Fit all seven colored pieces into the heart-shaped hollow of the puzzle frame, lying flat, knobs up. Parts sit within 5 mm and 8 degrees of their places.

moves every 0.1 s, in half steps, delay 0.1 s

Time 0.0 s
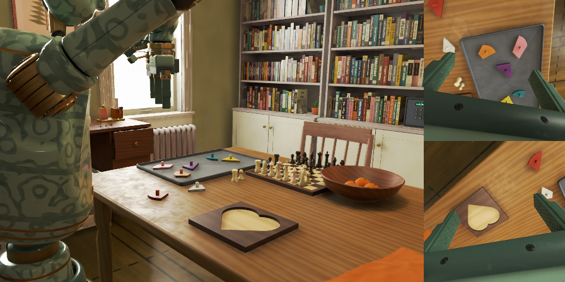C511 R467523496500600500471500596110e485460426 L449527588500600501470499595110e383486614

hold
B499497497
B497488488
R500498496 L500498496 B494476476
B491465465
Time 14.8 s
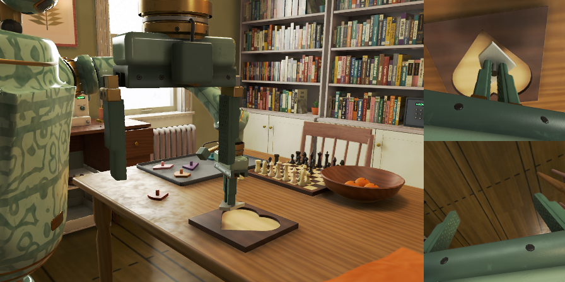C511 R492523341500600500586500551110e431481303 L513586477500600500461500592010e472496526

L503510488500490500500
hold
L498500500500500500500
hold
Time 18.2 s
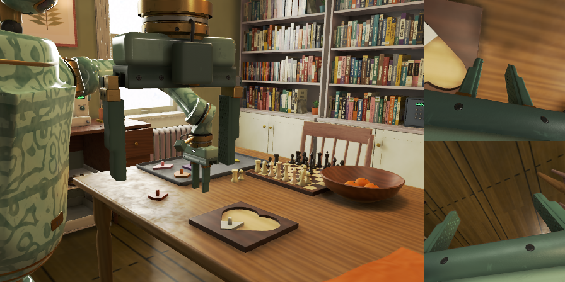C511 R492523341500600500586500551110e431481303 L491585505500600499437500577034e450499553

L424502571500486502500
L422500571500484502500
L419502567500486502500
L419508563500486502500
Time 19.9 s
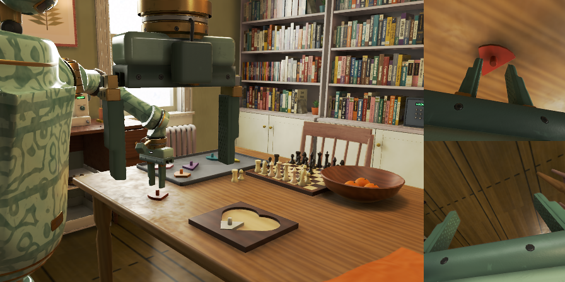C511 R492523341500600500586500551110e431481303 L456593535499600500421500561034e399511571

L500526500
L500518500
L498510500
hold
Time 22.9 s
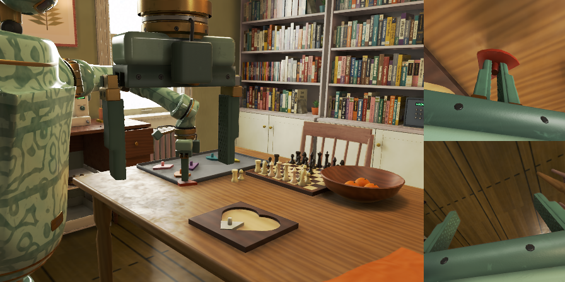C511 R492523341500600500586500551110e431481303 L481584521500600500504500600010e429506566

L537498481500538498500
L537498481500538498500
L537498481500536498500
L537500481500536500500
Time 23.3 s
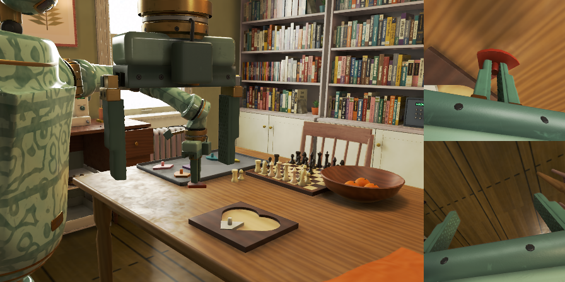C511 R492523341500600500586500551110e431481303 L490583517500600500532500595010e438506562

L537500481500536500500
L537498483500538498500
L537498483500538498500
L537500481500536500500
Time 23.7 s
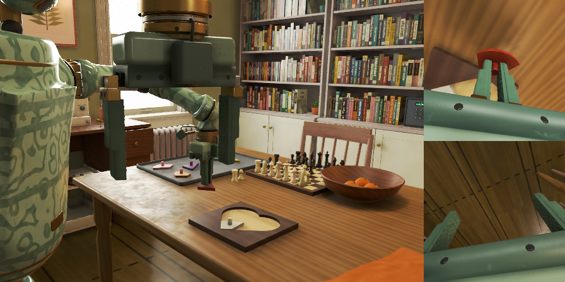C511 R492523341500600500586500551110e431481303 L498584512500600500558500582010e445507557

L534502479500536500500
L537500481500538498500
L537502481500538498500
L537504481500536498500
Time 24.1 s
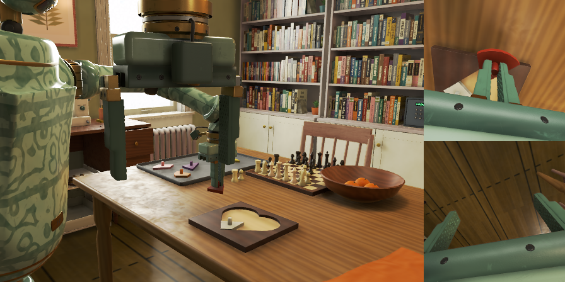C511 R492523341500600500586500551110e431481303 L506584508499600500579500562010e452508552

L537506481500536498500
L535508483500538500500e530504471
L533510483500536500500
L529514484500528498500
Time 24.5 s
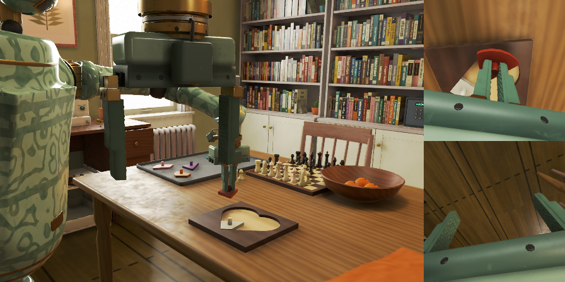C511 R492523341500600500586500551110e431481303 L513585504499600500592501540010e459510546

L523518488500520498500
L513512493500510498500
hold
hold
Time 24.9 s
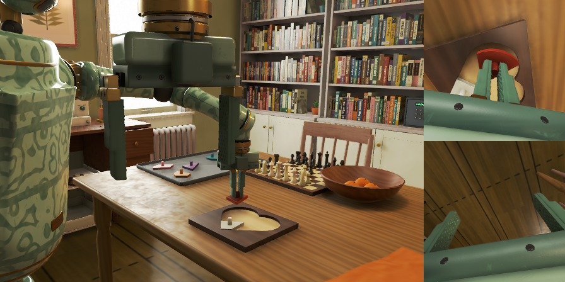C511 R492523341500600500586500551110e431481303 L519589500499600500598501521010e463513541

hold
hold
L498508500
L498516498
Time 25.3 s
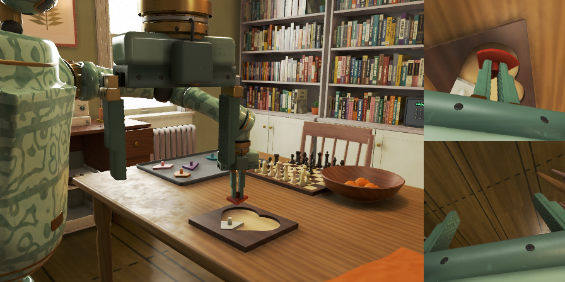C511 R492523341500600500586500551110e431481303 L519589500500600500598500522010e463513541

L500522496502498500500
L500524498
L500522500500500500500
L498518500
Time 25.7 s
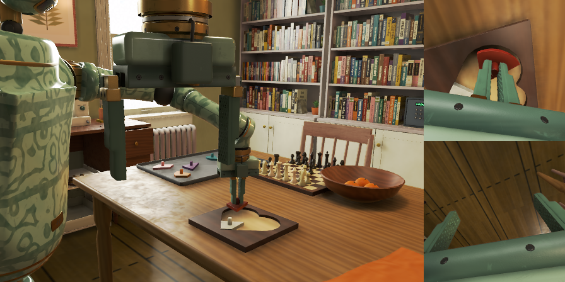C511 R492523341500600500586500551110e431481303 L519594500500600501597500522010e463515540

L498514500
L500510502
L500508502
L498504502
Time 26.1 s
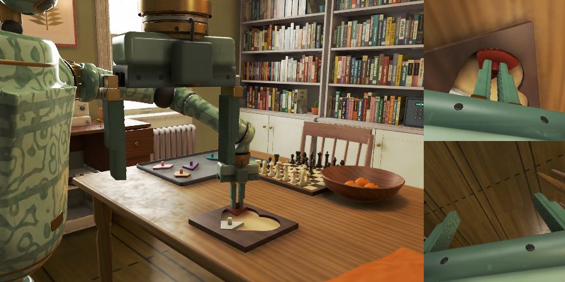C511 R492523341500600500586500551110e431481303 L519598500500600500598500522010e463517539

L498502502
L498500500500500500514
L500500500
hold
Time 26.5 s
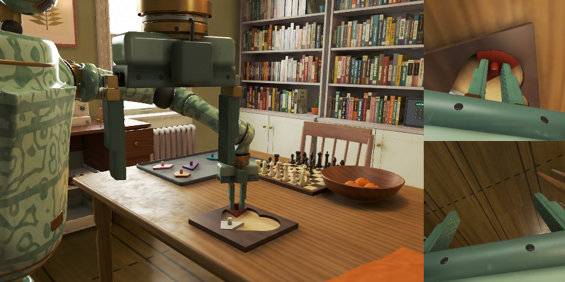C511 R492523341500600500586500551110e431481303 L519598500500600500598500522024e463518539

hold
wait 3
L498488500
L496472502
L493452511500496500500
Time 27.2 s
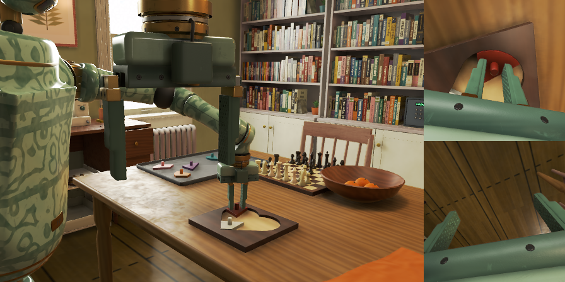C511 R492523341500600500586500551110e431481303 L519598500500600500598500522024e463518540

L484438523500488500500
L466444551500478500500
L452460576500470500510
L443478589500468500500
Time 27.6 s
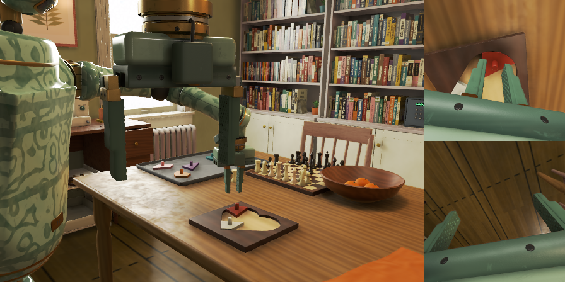C511 R492523341500600500586500551110e431481303 L515586506500600500595500531024e458511547

L442492593500466502500
L442500593500466502500
L442500593500466500500
L442500593500466500500
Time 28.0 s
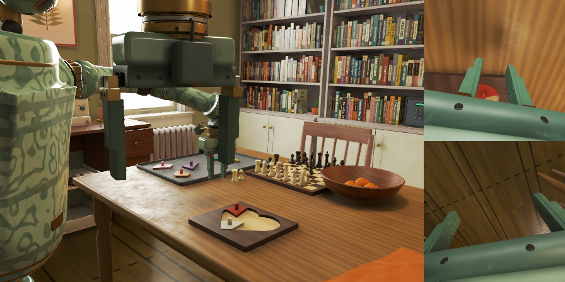C511 R492523341500600500586500551110e431481303 L504583527500600500584500554034e442509560

L442500593500468502500
L442500593500468502500
L442500593500466500500
L442500593500466500500
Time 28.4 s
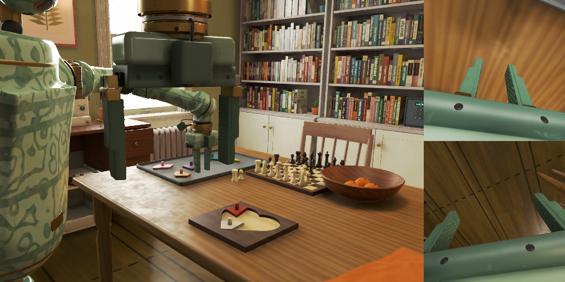C511 R492523341500600500586500551110e431481303 L491583548500600500568500573034e424509567

L444500593500466500500
L444500593500468500500
L444500593500468500500
L442498593500466500500
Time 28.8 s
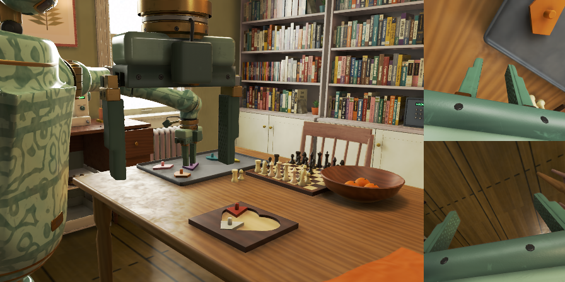C511 R492523341500600500586500551110e431481303 L479583569500600500547500588034e409509570

L442498593500466502500
L444500595502466502500
Re500498500 L444500593502468500500e474506498
L442502593502468500500
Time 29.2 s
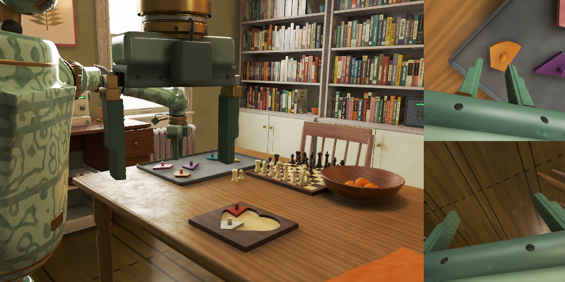C511 R492523341500600500586500551110e431481303 L468583588500600500526501597034e401508571

L444504593500466500500
L447512589500468500500
L452518578502472500500
L465520557502482500500
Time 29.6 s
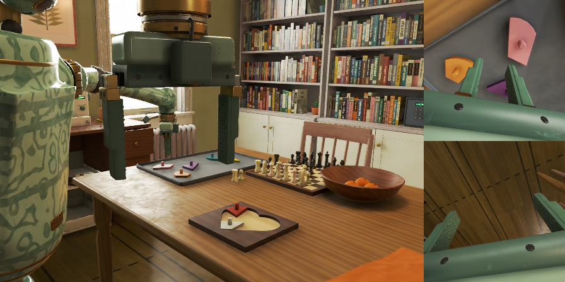C511 R492523341500600500586500551110e431481303 L455584611500600499497501600034e399509571

L479520536502492500500
L491514517
hold
hold
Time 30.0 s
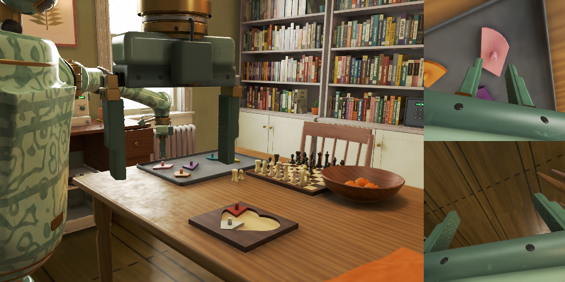C511 R492523341500600500586500551110e431481303 L450589620500600500489500599034e403509571

hold
L498512496
L496526494500498500500
L496532496
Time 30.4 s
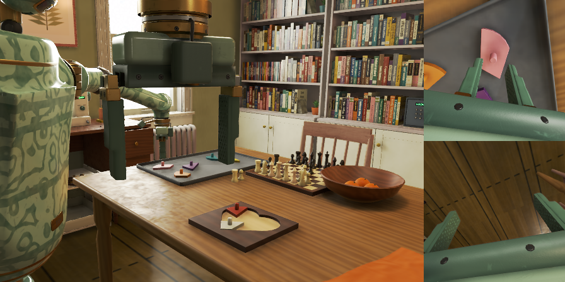C511 R492523341500600500586500551110e431481303 L449591620500600500489500599034e403509571

L498532500
L500528500
L500520500
L498510500
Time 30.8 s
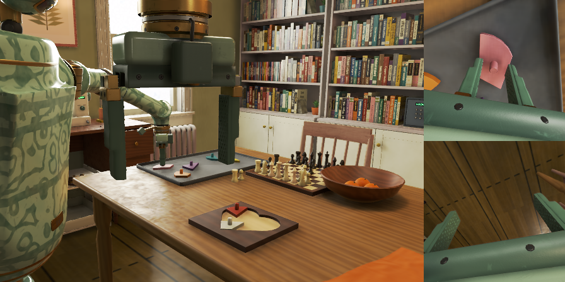C511 R492523341500600500586500551110e431481303 L449597619500600500488500599034e406510571

hold
hold
L500498500500500500466
hold
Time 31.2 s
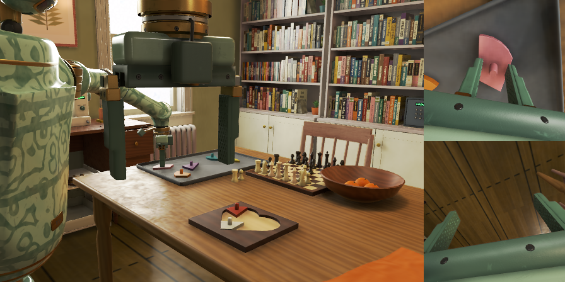C511 R492523341500600500586500551110e431481303 L449598620500600500488500599034e407511571

hold
hold
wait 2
L500488498
L502474496
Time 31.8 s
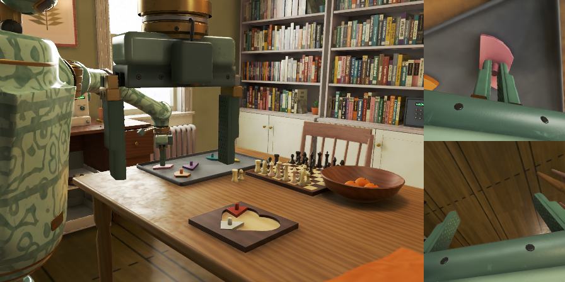C511 R492523341500600500586500551110e431481303 L449598620500600500488500599010e407511570

L505454490500504500500
L512440479500508500500
L523446460500520500500
L533462445500532500500
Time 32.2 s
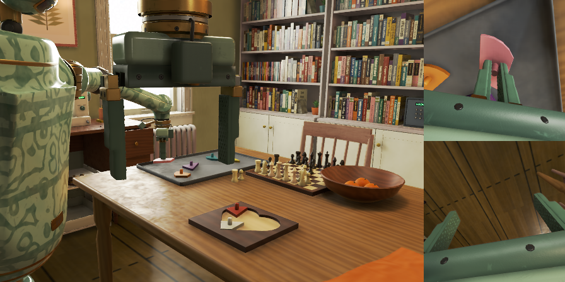C511 R492523341500600500586500551110e431481303 L451589617500600501491499600010e401509571

L541480436498538500500
L544492432498538500500
L542498430498538500500
L542498430500538500500
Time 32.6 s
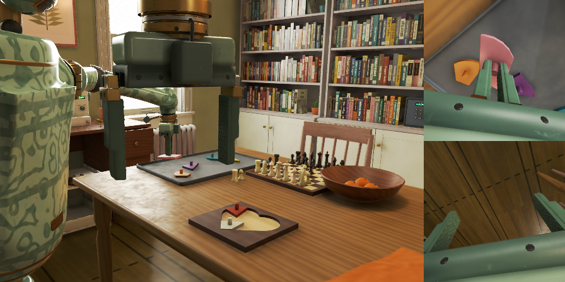C511 R492523341500600500586500551110e431481303 L459584604500600501517499598010e398508571

L542498432500538500500
L542498432500538500500
L544500432498536500500
L544500432498536500500
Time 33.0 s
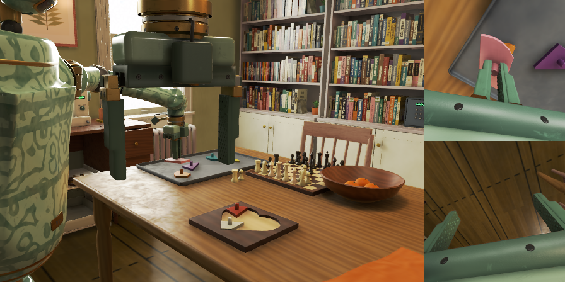C511 R492523341500600500586500551110e431481303 L468584588500600501545499589010e401508571

L542498432500538500500
L540498432500538500500
L542498432500538500500
L542500432500538500500
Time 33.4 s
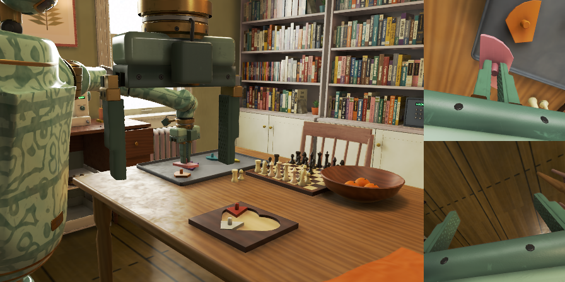C511 R492523341500600500586500551110e431481303 L477584575500600501566500575010e408508570

L543500434498538500500e546498496
L543498434498538498500e550492494
L544496432500536498500e551496490
L542498432500536500500e553500487
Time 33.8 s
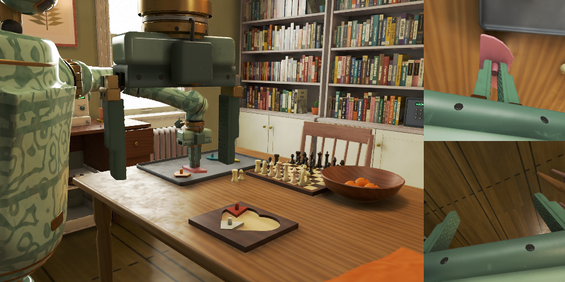C511 R492523341500600500586500551110e431481303 L486584560499600500585500553010e418508569

L540500432500538500500
L543498434500538498500
L544498432500538500500
L544498432500536500500
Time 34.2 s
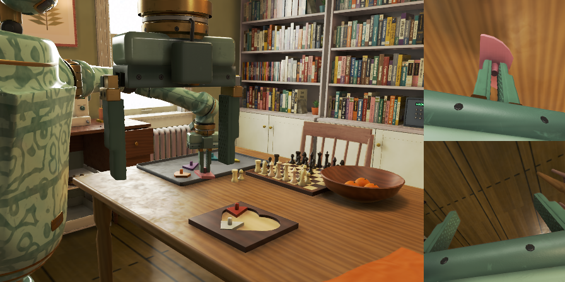C511 R492523341500600500586500551110e431481303 L496584543500600500597500523010e430508565

L542498432500536500500
L543498434500538498500
L543498434500538498500
L543498434500538500500
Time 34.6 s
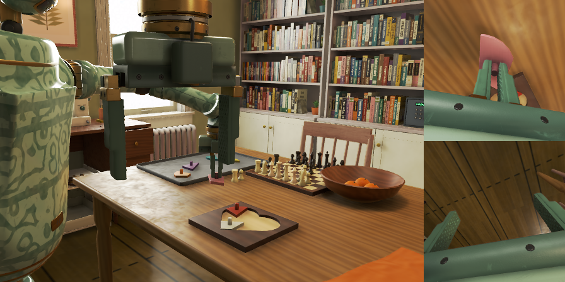C511 R492523341500600500586500551110e431481303 L506584527500600500600500494010e444509559

L543498434500538500500e559500457
L542500432500536498500e554500455
L542502432500536498500
L543504434500538498500
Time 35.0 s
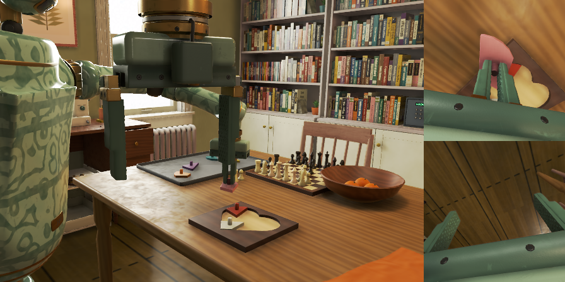C511 R492523341500600500586500551110e431481303 L515584512500600501594501465010e456509549

L543510434500538500500
L541514438500534500500
L530518451500524498500
L520520470500512498500
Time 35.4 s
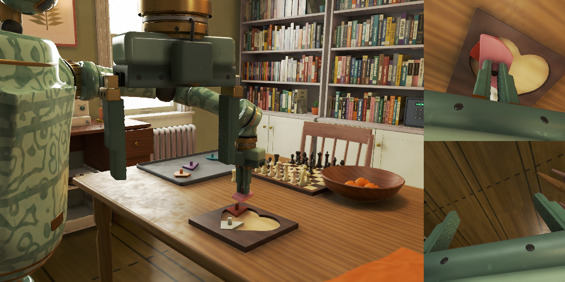C511 R492523341500600500586500551110e431481303 L524586497499600501580501441010e466513536

L509512487
L502504496
hold
hold
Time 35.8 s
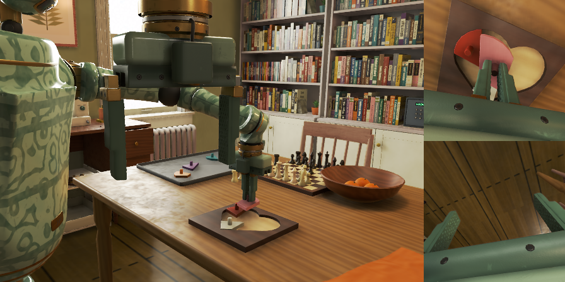C511 R492523341500600500586500551110e431481303 L527589493500600500577501436010e469515532

hold
hold
hold
L498496500
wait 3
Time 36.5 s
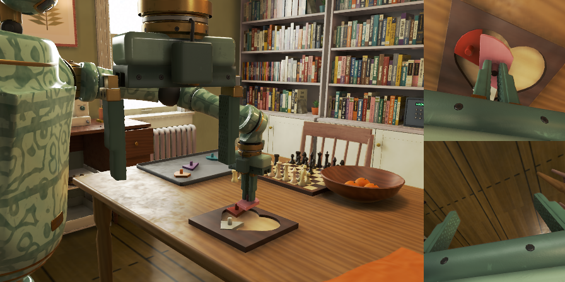C511 R492523341500600500586500551110e431481303 L526589493500600500577501437010e469515532

L500508500
L498518498500498500500
L498522498
L498524498
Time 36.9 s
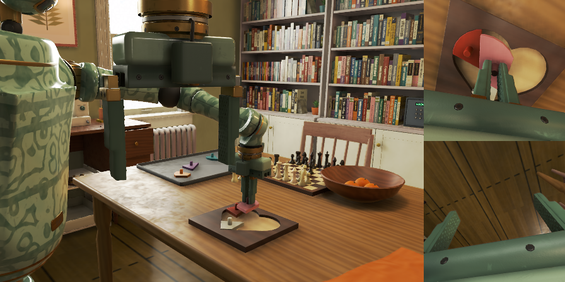C511 R492523341500600500586500551110e431481303 L526592493499600500578501437010e469516532

L498522498
L500518500
L500514502
L500512502
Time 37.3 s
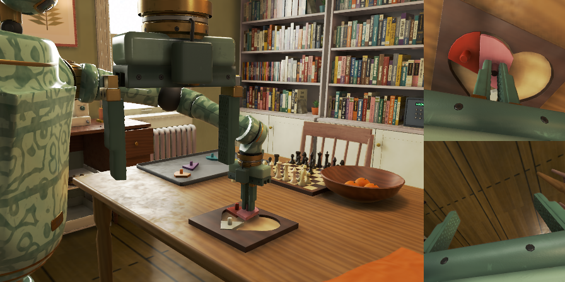C511 R492523341500600500586500551110e431481303 L526596493499600500578501437010e469519531

L500508502
L500504502
hold
L498500500500500500514
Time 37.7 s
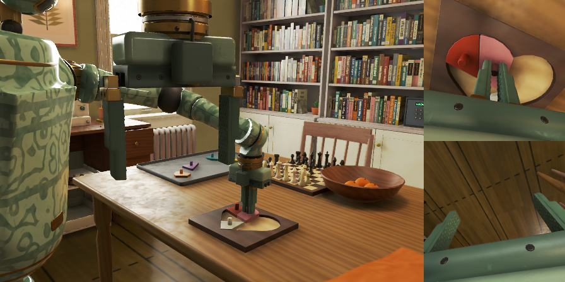C511 R492523341500600500586500551110e431481303 L527598493500600500578501437010e469520530

hold
hold
hold
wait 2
L500488500
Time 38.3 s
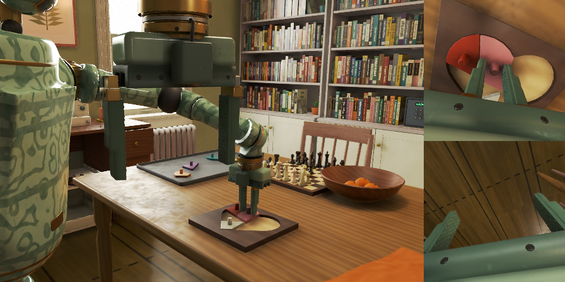C511 R492523341500600500586500551110e431481303 L526598493499600500578501437024e469520530

L498472502
L493452511500494500500e494466519
L484438523500486500500
L468442551500476500500
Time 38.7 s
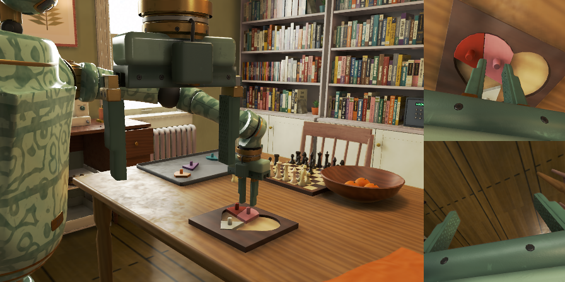C511 R492523341500600500586500551110e431481303 L526593494500600501579501439024e468517532

L454458576500468500510
L445478589498464500500
L442494593498462502500
L442498593500462502500
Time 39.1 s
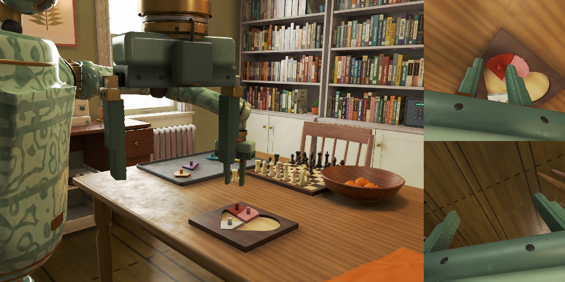C511 R492523341500600500586500551110e431481303 L516583512500600500592500461034e458510547

L442500593500462502500
L442500595500462500500
L442500595500462500500
L442500593500462502500
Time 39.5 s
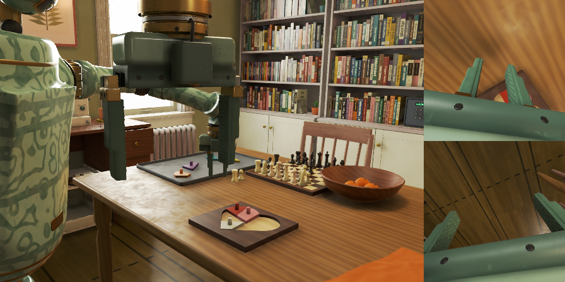C511 R492523341500600500586500551110e431481303 L504583533501600500599499489034e442509560

L444500593500464502500
L444500593500464500500
L444500593500462500500
L444500593500462502500
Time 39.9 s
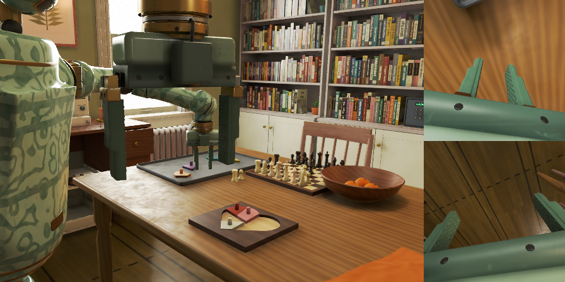C511 R492523341500600500586500551110e431481303 L492583554500600500598500518034e425509567

L444500593500464502500
L444502593502464500500
L444504593502462500500
L447510589500464500500
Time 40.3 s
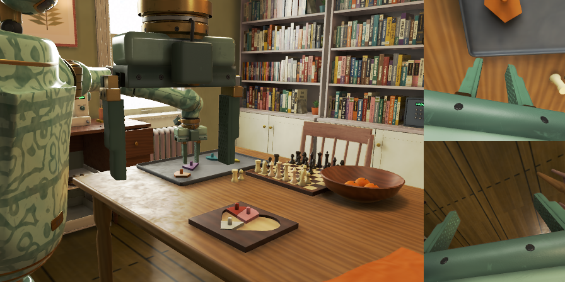C511 R492523341500600500586500551110e431481303 L480583575500600500589500545034e412509570

L453518580500468500500
L467522557502478500500
L479520534502490500500
L489512515
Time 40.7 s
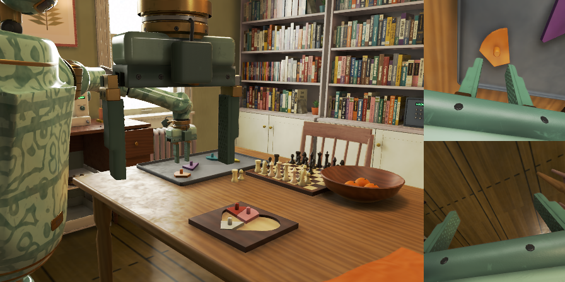C511 R492523341500600500586500551110e431481303 L472587590500600500578500562034e406508571

hold
L500500500500500500500
hold
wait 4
L500500498
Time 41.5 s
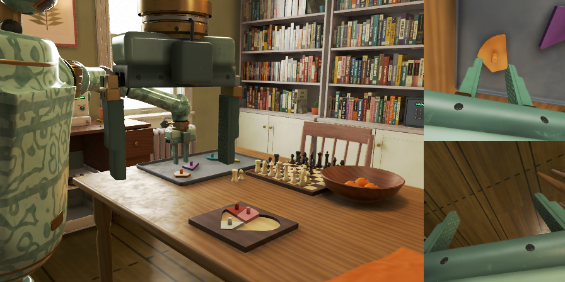C511 R492523341500600500586500551110e431481303 L471589592500600500578500563034e406509571

hold
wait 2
L500512500
L500524502
L500532502
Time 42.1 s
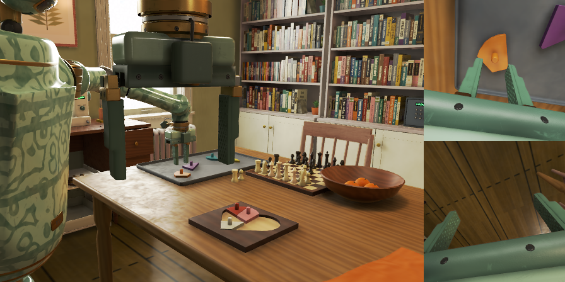C511 R492523341500600500586500551110e431481303 L471590591500600500578500563034e406509571

L500534500
L498528500
L498520500
L500510500
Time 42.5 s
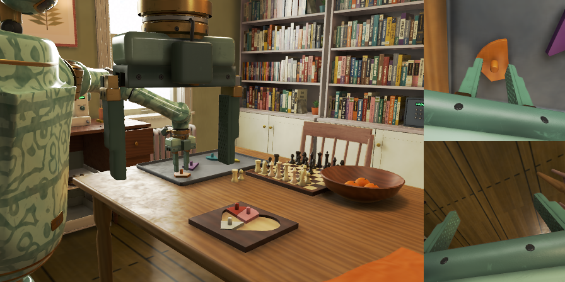C511 R492523341500600500586500551110e431481303 L471597592500600500578500563034e409510570

hold
hold
L498500500500500500466
hold
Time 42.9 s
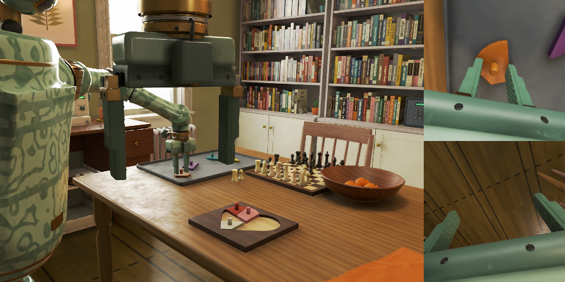C511 R492523341500600500586500551110e431481303 L471598592500600500578500563034e410510570

hold
hold
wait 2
L500486500
L500472498
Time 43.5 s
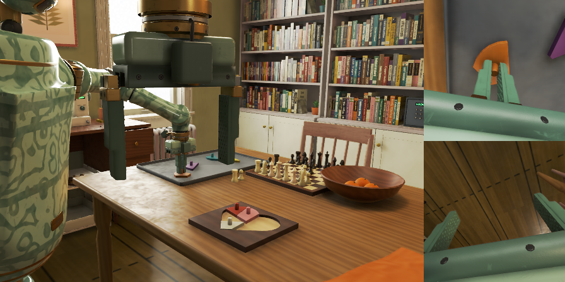C511 R492523341500600500586500551110e431481303 L471598592500600500578500563010e410510570

L505452490500502500500
L512440481500508500500
L521448466500522500500
L530464451500534500500
